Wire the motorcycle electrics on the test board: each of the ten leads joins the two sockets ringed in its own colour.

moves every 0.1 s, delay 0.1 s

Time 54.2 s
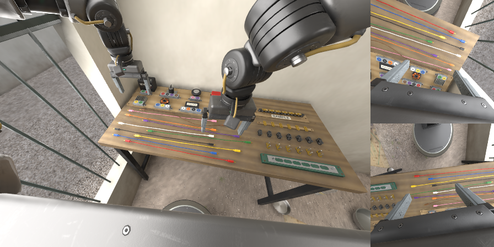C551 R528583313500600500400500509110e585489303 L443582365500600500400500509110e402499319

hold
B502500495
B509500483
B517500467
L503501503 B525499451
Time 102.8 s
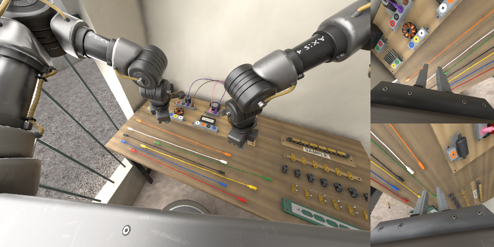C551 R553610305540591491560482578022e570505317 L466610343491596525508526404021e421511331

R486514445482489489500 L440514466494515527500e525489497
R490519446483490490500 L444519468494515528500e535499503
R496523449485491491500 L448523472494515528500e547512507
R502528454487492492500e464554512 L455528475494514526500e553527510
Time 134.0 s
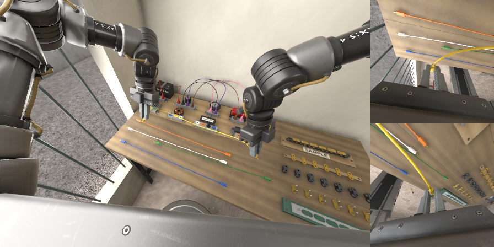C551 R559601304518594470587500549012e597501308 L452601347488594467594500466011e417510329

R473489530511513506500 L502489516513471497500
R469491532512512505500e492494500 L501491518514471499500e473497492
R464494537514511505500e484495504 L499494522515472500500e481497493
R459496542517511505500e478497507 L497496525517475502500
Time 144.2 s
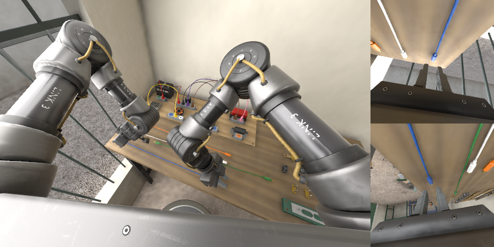C551 R538632285562574474538500592022e534536323 L415633337438574526461500408021e433530338

R501511499 L500511500e499514502
R500514499 L500515500e497518503
R499514500 L500514500e499517502
R500512500 L500511500e498513502
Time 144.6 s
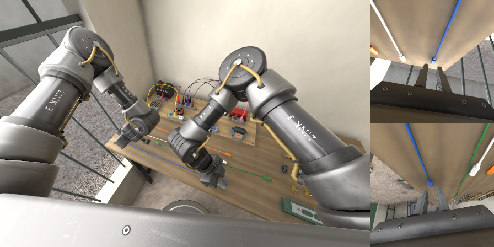C551 R539636284562574474539500592022e533541323 L415637337438574526461500408021e432536338

R500509500 L500508500e500510501
R500506500 L500505500
R500504500 L500504500
hold
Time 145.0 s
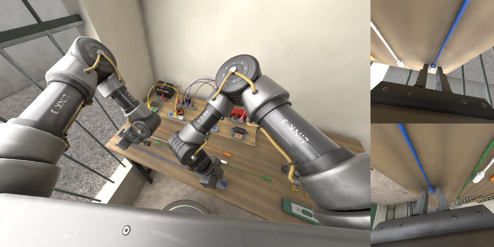C551 R539640284562574474539500592022e533544323 L415640337438574526461500408021e432539339

hold
R500500500500500500479 L500501500500500500479
hold
hold
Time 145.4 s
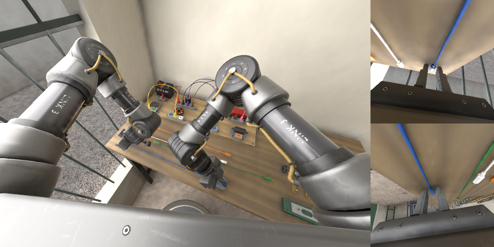C551 R538640284562574474539500592016e532544323 L415640338438574526461500408012e432539339

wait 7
R500501500
hold
hold
R499492500 L501491498
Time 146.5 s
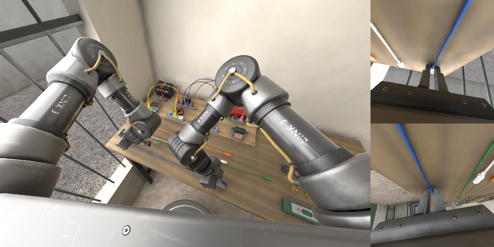C551 R539640285562574474539500592012e532544323 L415640338438574527461500408011e432539339

R498481501500501500500 L502481498500499500500e501479498
R497468502500504500500 L504468499500494499500e503461494
R497462503500509501500 L505462499500487499500
R499463505501514502500 L509462502499479498500
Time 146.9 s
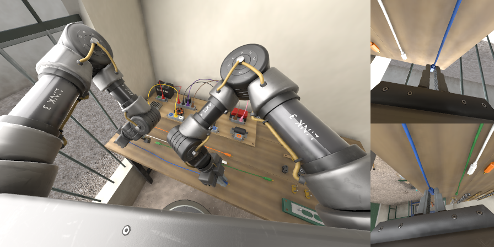C551 R538629285560575471544500590012e537534324 L417630337437575522468501405011e433527337

R501468509502518503500e538467502 L511467505499473497500
R503473512503520504500 L512473508499470495500
R503476513504520505500 L513477509500469493500
R503479513505519506500 L514479509501470492500
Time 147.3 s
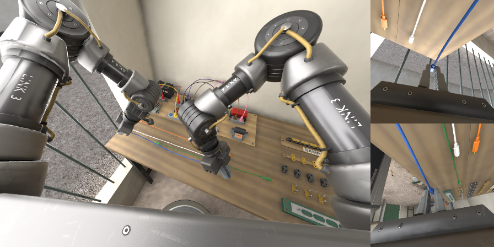C551 R538618289546579460566500575012e554522324 L421618340439579496507500400011e427516333

R503479514506519506500 L516479509502471492500e491482492
R504479517507519506500 L517478510503471491500e494480491
R504479520508519506500 L519478512504471490500e491483491
R504480521509519506500 L520479513506472490500
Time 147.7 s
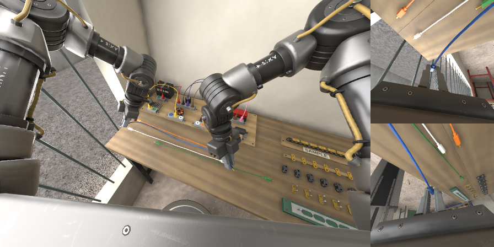C551 R539609296528586458583500556012e573514321 L428609344455586477546500411011e423509330

R502480522511518506500 L520481514507473490500
R502480523512518506500 L520481514508473490500
R502481524513518505500 L520482515510472490500
R501484524513518504500 L520484515511473491500
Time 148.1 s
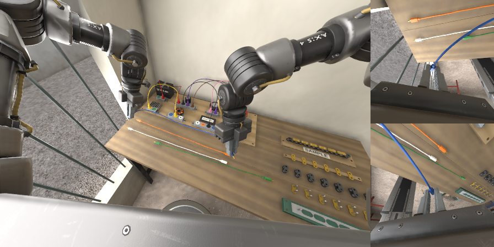C551 R540601305511594468595500533012e588508315 L436601350477594474576500435011e415506327

R500487525514517504500 L521487515512474492500
R500490527516517503500 L522490516514474492500
R500493530518516503500 L525493518517475492500
R499496535521514502500e505491493 L530496521521479493500
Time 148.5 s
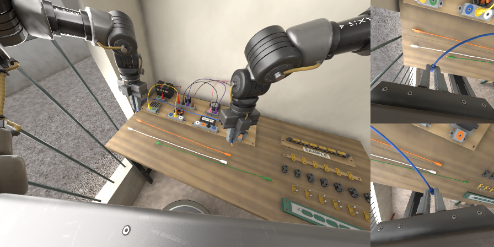C551 R541597318501600490600500507012e596505311 L447597357497600491595500470011e405506325

R499497541525511501500 L535498524524483493500
R499498546528506500500 L540499527527491493500
R499499549530502500500 L542500529529496494500
R498501550531500500500 L541501531530499494500
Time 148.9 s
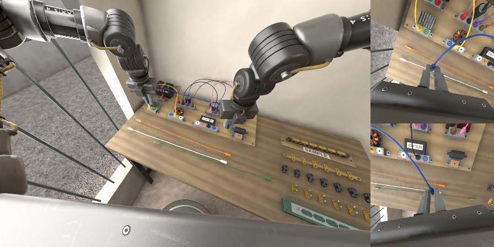C551 R540596334500597523600500499012e595503310 L460596367504597523598500482011e406508326

R498506549531500500500e484509511 L537506531531500494500
R498521544531500499500 L529521529531501495500
R497536536529500499500 L522536524529501495500
R497547525525499499500 L513547517524501496500
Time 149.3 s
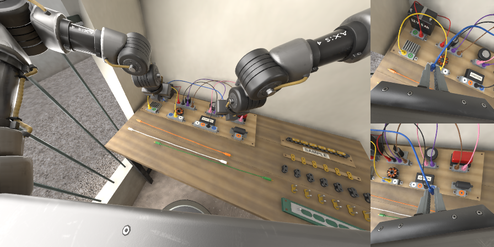C551 R539604352501580560600500498012e586512318 L473603378511580560598500482011e413516332

R498549515518499500500 L506548511518501497500
R499542505511499500500 L501542504511500499500
R500533499506500499500 L500533500506500500500e505529507
R501521498503500499500 L500521498
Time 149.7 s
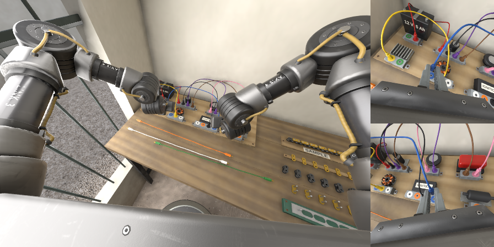C551 R539620355501568573600500499012e577529325 L474620381513568573598500482011e416532336

R501514498 L499513499501501500500
R500507499 L500507500
hold
L500501499
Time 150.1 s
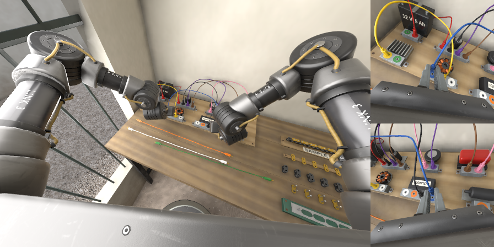C551 R539624355501567574600500499012e576533326 L474624381514567573598500482011e415535337

hold
R500500500
hold
hold
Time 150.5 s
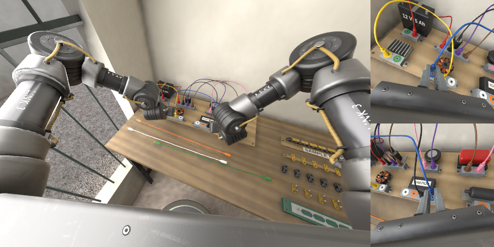C551 R539624355501567574600500499012e576533326 L474623381514567573598500482011e415535337

hold
R497503498 L503503498
R494507497e488503502 L506506497
R495510498 L505509498
R498509499 L502509500
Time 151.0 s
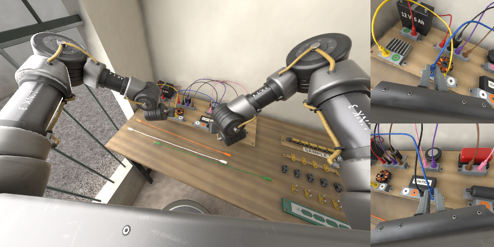C551 R537626355501567574600500499012e573534327 L476625380514567573598500482011e417537337

R499508500 L501508500
R500507500 L501506499e498511502
R500507500 L500506499e494514501
R501506500 L499506500e493514501
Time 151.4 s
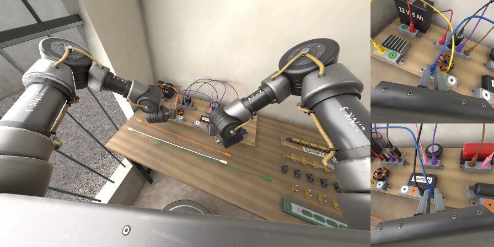C551 R537629354501567574600500499012e572537327 L476628380514567573598500482011e416541338

R500504500
L500503501500500500500
hold
hold
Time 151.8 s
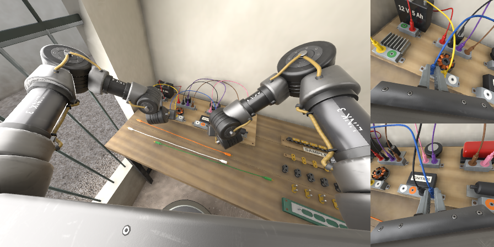C551 R537629355501567574600500499012e572538327 L476629380514566574598500482011e415543338

R500505500 L500506501
R500508500 L500509501
R500511500 L499511501
R500513500 L499513501
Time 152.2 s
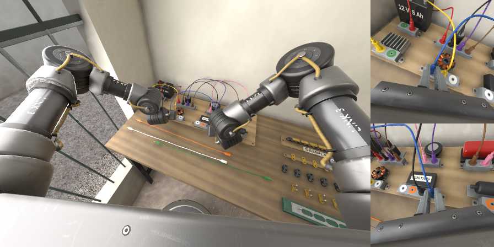C551 R537630355501566575600500499012e572539328 L476629381514566574598500482011e415544338

R500513500 L500514501
R500512500 L500511501
hold
L500512501
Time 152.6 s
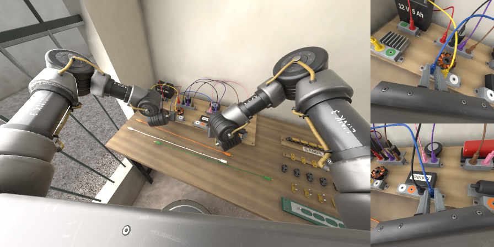C551 R537631356501565576600500499012e572541329 L476631381514565575598500482011e415546339

hold
hold
R500506500 L500505501
R500500500 L500500501
R500499500 L500498501
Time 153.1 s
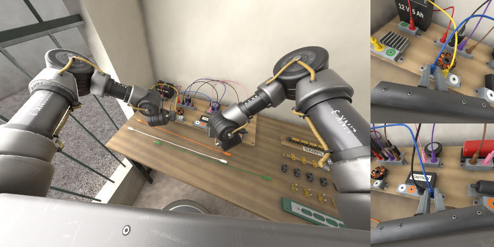C551 R537631355501566575600500499012e572540328 L476630380514566574598500482011e415545338

hold
R500499500
hold
hold
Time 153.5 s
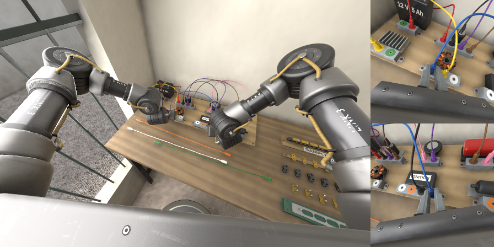C551 R537631354501568574600500499012e573539327 L476630380514567573598500482011e415544337

R500499500501500500510 L500498500501500500510
hold
R500499499500500500500
L499501499
R500497497 L499498496
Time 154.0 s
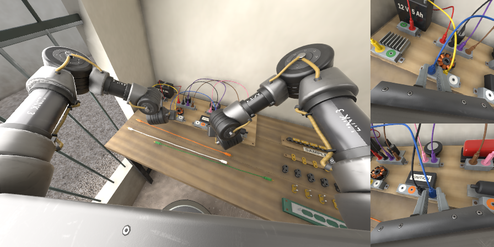C551 R537630354501567574600500499022e573539327 L476630380514567573598500482021e415544338

R499491491499499499500e486487500 L498491490
R497482484496496497500e483468497 L497482483499501502500
R496473479491493493500e492453492 L496473478498502503500
R495468479486491490500 L496469477497504505500
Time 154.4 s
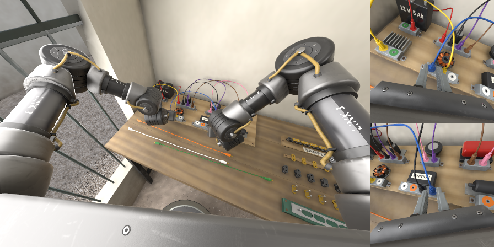C551 R537626350500570572600497502022e568529326 L475626375514567573598501481021e416539337

R494468483481488487500 L497468480497505506500
R495470485478485485500 L497471483496507509500
R499475484477484485500 L497476484494509511500
R505481481478484485500 L495481483492512514500
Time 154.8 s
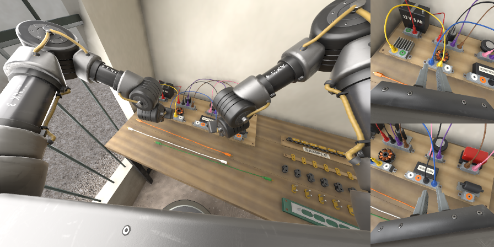C551 R535614343504585552596482522022e575512320 L474613368513572568596509472021e416526335

R511486477478484485500 L494486481490514517500
R516491474478485486500 L493491481489516519500e504475493
R521495472479486486500 L494494480488518521500
R524498472480487487500 L494497480487518521500
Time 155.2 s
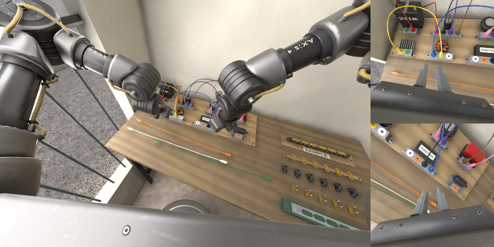C551 R540609334514595526584474548022e579506317 L471608360507583556584526452021e418516332

R525500471481487487500e497493497 L493500480487518521500
R526501471482487487500 L492501481488518521500
R526502471483488487500 L492502481488519521500e523488497
R526503471484489488500 L493503482488518521500e532482494
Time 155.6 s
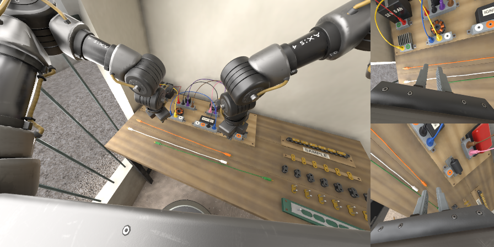C551 R550609322528596506568476569022e578504316 L468608352494591541559537428021e425511331

R528505471484489489500 L493504482487518521500e535485494
R529507471484489490500 L493506482488518521500e535493497
R530509471485490489500 L493509482488518521500
R529511472485490489500 L493512483488518521500e543502497
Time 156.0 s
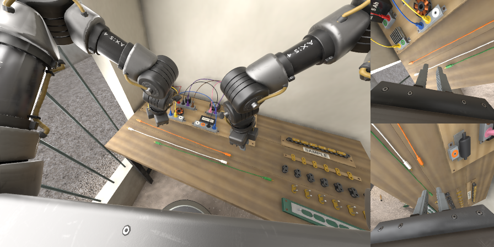C551 R561611311542590491554483583022e575507318 L465610345476592529527535410021e438507330

R529514473486490490500 L493515484488518521500e549503494
R531518473487491491500 L494518485488518521500e548510496
R533523473489492492500 L495522485488518521500e547523499
R533526475490493493500 L496526487488517520500e545530500
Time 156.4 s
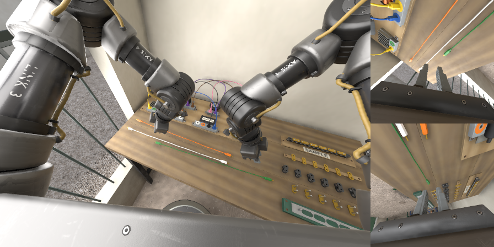C551 R573617300556581481540493591022e574517322 L463617339456587523494523403021e457511328

R530528480493495495500 L496529491490515518500
R525527484495497496500 L497528494492513515500
R520525488497498498500 L498525496494510512500
R514519492 L499519497496507508500
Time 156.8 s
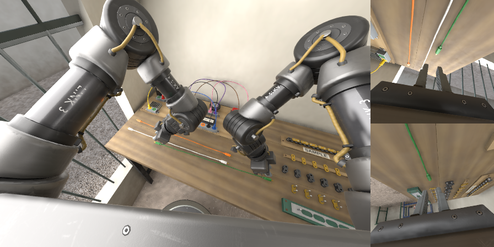C551 R585629291563575477534500594022e576532326 L461629335440576523470504405021e472525328

R509512495 L499513499497504504500e507518501
R504507497 L500508499498502502500e500512503
R502503499
R500501500 L500501500
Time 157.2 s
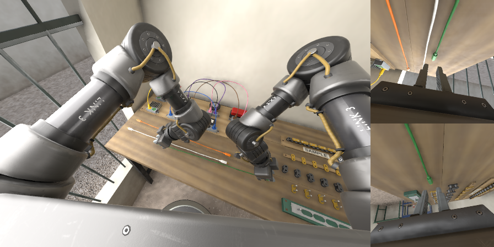C551 R588633290563575477534500594022e578536326 L461633335437574523466500406021e474530328

hold
hold
hold
hold
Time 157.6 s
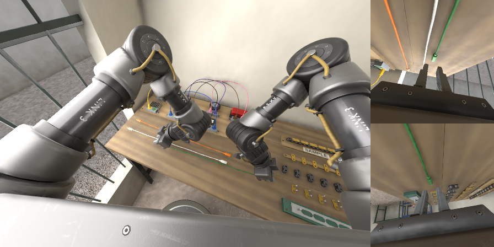C551 R588633290563575478534500594022e578536326 L461633335437574523466500406021e474530328

R500505500 L500505500
R500510499 L500511500
R500514499 L500514500
R500514500 L500514500
R500512500 L500512500
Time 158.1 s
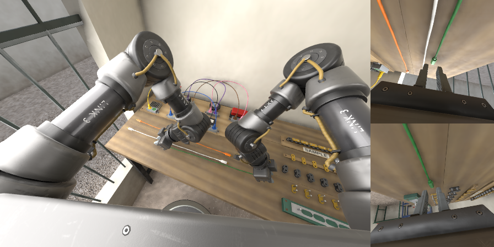C551 R588637290563575478534500594022e578541327 L461637335437574523466500406021e474535329

R500509499 L500509499
R500506500 L500505500
R500504500 L500503500
hold
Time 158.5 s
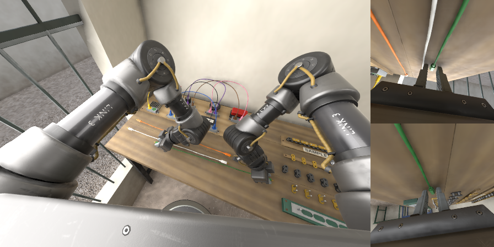C551 R588640290563574477534500594022e578543327 L461640335437574523466500406021e475537329

hold
R500501500500500500479 L500501500500500500479
hold
hold
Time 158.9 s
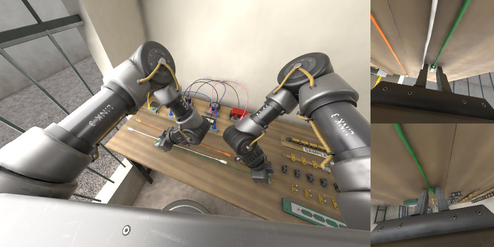C551 R588640290563574477534500594012e577544327 L461640335437574523466500406012e475538329

hold
hold
hold
R499492501 L500491500
R499481503e499478498 L502481500500499500500
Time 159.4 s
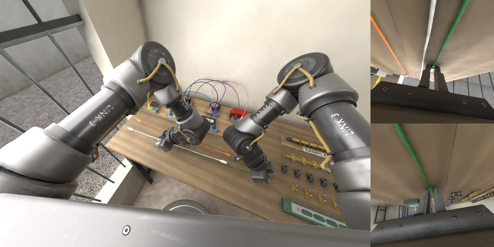C551 R588639290563574477534500594012e577543327 L461639335437574523466500406011e475537329

R499469508500504500500 L504469500500494500500
R500462511500508500500 L506463499500487499500
R502463515501513502500 L510462501500479498500e491470497
R504468516501517503500 L513468504499473497500e495471494
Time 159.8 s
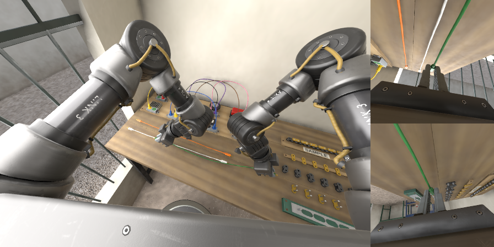C551 R588626294560575472543500590012e583527324 L464626335435575513482501402011e472526328

R505474516502519505500 L515474508499470495500e495479496
R505478515503519505500 L515478510500469494500e490486500
R504479514504519505500 L515479510501469493500e486491503
R503480513505518505500 L515480511502470493500e489489500
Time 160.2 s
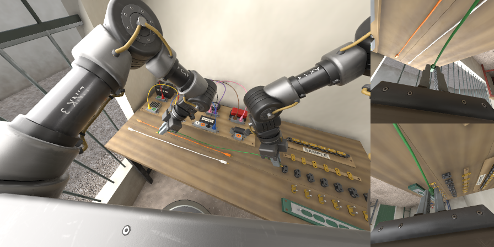C551 R590615301543581460567500574012e597515315 L471615339444581483529500404011e468519327

R504480513507518506500 L515480513504471492500e487488501
R505480512508518506500 L516480515505471491500e482489503
R505480512508518507500 L518481517506471491500e479490503
R504481512509517506500 L518481518507472491500e479489502
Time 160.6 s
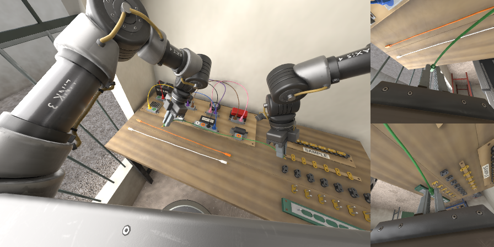C551 R591608305528587460582500558012e610508305 L476608344461587471560500420011e462514328

R503481512510518506500 L517481519509472491500
R502481512512518506500 L517481519510472491500
R499483513512517505500 L516483519511472492500
R497485515513517505500 L515485520512473493500
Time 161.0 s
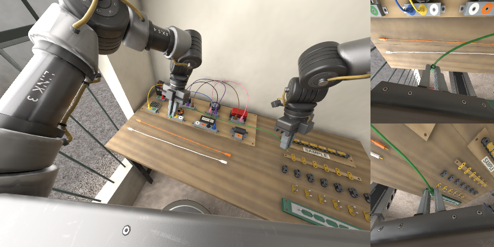C551 R592600311510595471594500533012e621504293 L484600353486595473589500454011e452511330

R492488517514517504500 L513489522514473494500
R485490520515516504500 L511491526515473495500
R473494524517515503500e502496495 L506494532517475496500
R462496529520513503500e496501505 L499496539520479497500
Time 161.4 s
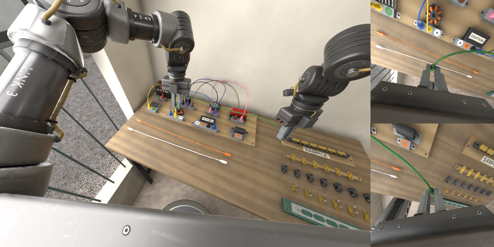C551 R586597318502599488599500514012e626504287 L488597362498599489599501484011e443511331

R449498532522510502500e486504518 L490499546522485497500
R440499533523506502500e473501528 L483499551524491498500
R434499531524502502500e460494533 L477499554524496499500
R433499528523500502500e448491535 L473499554524499500500
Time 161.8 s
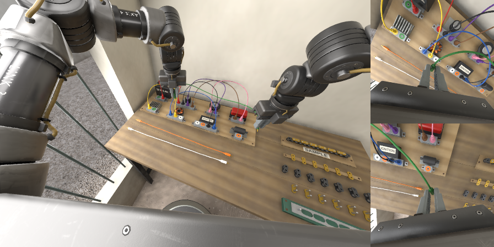C551 R564596331500598519600500504012e616503297 L483596382500598519600500499011e435511332

R432500526523500501500 L471501554524500500500
R432501526523500501500 L471502553524501500500
R432504526523499501500 L470509549523501500500
R434508526522499501500e412505528 L467516545522501500500
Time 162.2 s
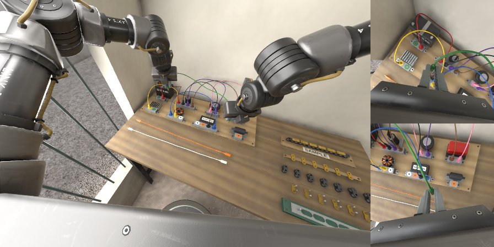C551 R538597342498588548600500504012e588501311 L471597403501587549600499500011e426515333

R437513524520500501500e407509521 L464527541520501500500e469533507
R443517521518500501500e410514514 L462534538518501501500e466543507
R456520517516500500500e424520509 L464540530516500501500e468546506
R470520512513499500500e442523506 L469541521513500501500e470547503
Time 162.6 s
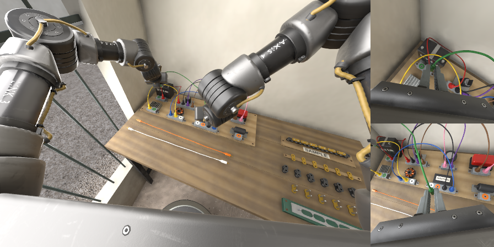C551 R514604351497572570600500504012e555506318 L456612419500571571600499500011e414530335

R486517506508499500500 L479536511508501500500e479538502
R496513501505500500500 L488528505505501501500e487526499
R501510500 L496519502
R501506500 L499512500
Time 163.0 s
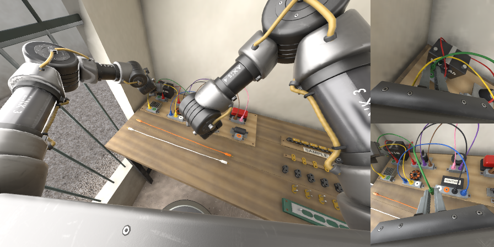C551 R511609352497567574600500504012e544513319 L451621421500566575600500499011e408542336

R501503500 L500507500
L500504499
hold
hold
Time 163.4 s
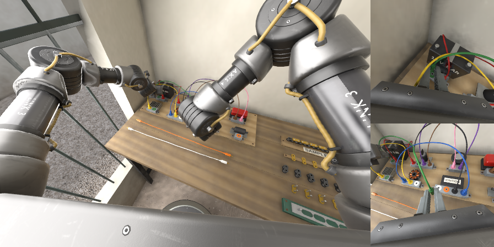C551 R511610352497567574600500504012e544513319 L451623421500566575600500499011e408543336

hold
L504503499
L507506498
L506509498
L502509499
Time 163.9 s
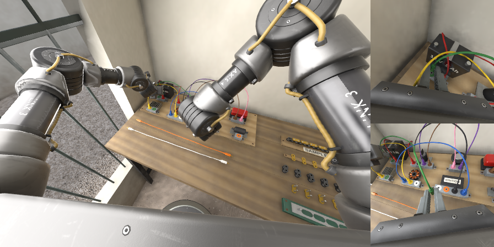C551 R511610352497567574600500504012e544513319 L453625421500566575600500499011e410544336

R500500500 L500508500
R500500500 L500506500
L500506500
L500506500
